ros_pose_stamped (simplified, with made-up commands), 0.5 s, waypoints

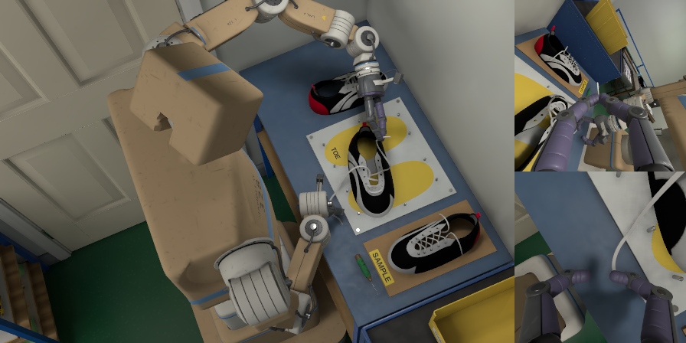R 260 16 0, 17 26 -95, 84 -54 0, 24, tips 0 -21 130, 0 20 131. L 441 46 256, -22 -90 -37, -56 -19 81, 0, tips 0 4 146, 0 -6 148. Base. Camera 51 -580 1660, 5 43 -90, 92 -37 -12
right_pose: {position: {x: 0.2604, y: 0.0160, z: 0.0004}, orientation: {x: -0.866, y: -0.474, z: -0.138, w: 0.076}}
right_gripper: {position: 0.0244}
right_thumb: {thumb_x: 0.0000, thumb_y: -0.0207, thumb_z: 0.1296}
right_index: {index_x: 0.0000, index_y: 0.0203, index_z: 0.1307}
left_pose: {position: {x: 0.4409, y: 0.0463, z: 0.2563}, orientation: {x: 0.768, y: -0.305, z: 0.080, w: 0.557}}
left_gripper: {position: 0.0000}
left_thumb: {thumb_x: 0.0000, thumb_y: 0.0044, thumb_z: 0.1457}
left_index: {index_x: 0.0000, index_y: -0.0060, index_z: 0.1480}
base: {forward: 0.0000, left: 0.0000, turn_left: 0.000}

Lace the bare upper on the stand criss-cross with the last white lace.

right_pose: {position: {x: 0.2604, y: 0.0161, z: 0.0025}, orientation: {x: -0.866, y: -0.474, z: -0.137, w: 0.077}}
right_gripper: {position: 0.0179}
right_thumb: {thumb_x: 0.0000, thumb_y: -0.0187, thumb_z: 0.1296}
right_index: {index_x: 0.0000, index_y: 0.0167, index_z: 0.1299}
left_pose: {position: {x: 0.4413, y: 0.0463, z: 0.2562}, orientation: {x: 0.768, y: -0.304, z: 0.079, w: 0.558}}
left_thumb: {thumb_x: 0.0000, thumb_y: -0.0144, thumb_z: 0.1352}
left_index: {index_x: 0.0000, index_y: 0.0261, index_z: 0.1284}
